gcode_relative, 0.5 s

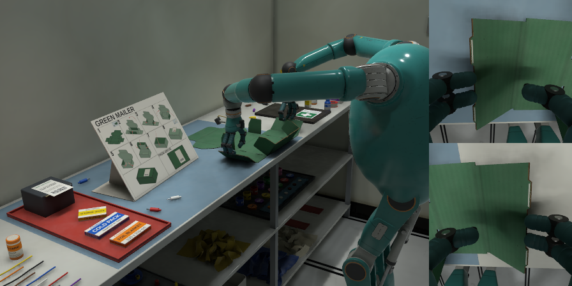R 526 -212 50, 1 9 -100, 0 -100 -9, 47, tips 0 -31 129, 12 32 132, -12 33 132. L 525 234 50, 1 -8 -100, 1 -100 8, 46, tips 0 31 130, 12 -32 132, -12 -33 132. Base. Camera -391 1674 709, 54 -77 -34, -82 -56 -4

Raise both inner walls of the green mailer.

T1 G91 G1 X-0.1 Y-5.6 Z28.8 A7.3 B0.1 C-0.1 S37.6
T1 M100 (index) 0.0 1.5 0.0
T1 M100 (middle) 0.0 0.6 -1.2
T2 G91 G1 X0.6 Y6.1 Z29.1 A-7.5 B0.0 C-0.1 S37.5
T2 M100 (index) 0.0 -1.1 0.1
T2 M100 (middle) 0.0 -1.0 -0.6
